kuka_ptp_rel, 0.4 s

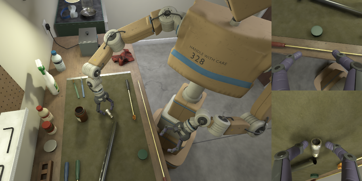R joints 58 48 -80 52 -60 14 -74, 419 -405 17, 10 36 -93, -96 27 0, 40, tips 0 -29 146, 0 28 147. L joints 25 8 -47 99 -40 -68 148, 416 -2 102, 50 -36 -79, -58 -81 0, 72, tips 0 45 146, 0 -44 146. Torso joints 690. Camera 744 -20 918, -51 -29 -81, -55 83 5

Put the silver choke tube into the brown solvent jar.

R: GRIP(29.1)
R: SET_thumb({thumb_x 0.0, thumb_y 6.2, thumb_z 0.0})
R: SET_index({index_x 0.0, index_y -5.5, index_z -0.1})
L: GRIP(72.3)
